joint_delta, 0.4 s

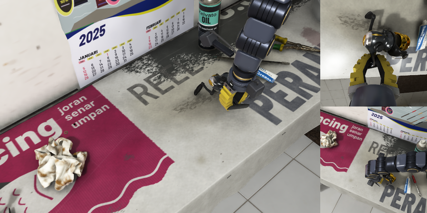R joints -17 25 -8 11 -8 22 -64, 476 196 49, -1 -24 -97, -98 -18 6, 7. Camera 785 619 564, -23 -66 -72, -92 39 -6

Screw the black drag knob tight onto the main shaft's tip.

R497485523520543466530499
